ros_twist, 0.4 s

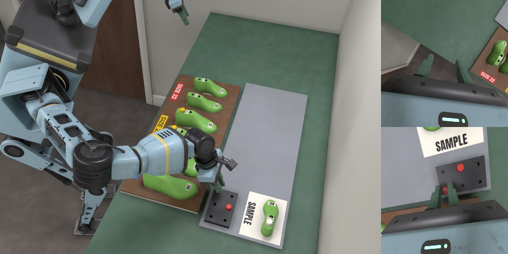R 604 -424 58, 33 -12 -94, -34 -94 0, 16. L 520 347 188, 42 0 -91, 0 -100 0, 53. Base. Camera 483 -1098 1099, 3 67 -74, 100 -4 0

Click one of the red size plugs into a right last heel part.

right_twist: {linear: {x: -0.026, y: 0.174, z: 0.069}, angular: {x: 0.02, y: 0.01, z: 0.00}}
right_gripper: {position: 0.000}
left_twist: {linear: {x: 0.000, y: 0.000, z: 0.000}, angular: {x: 0.00, y: 0.00, z: 0.00}}
left_gripper: {position: 0.053}
cmd_vel: {linear: {x: 0.000, y: 0.000}, angular: {z: 0.000}}
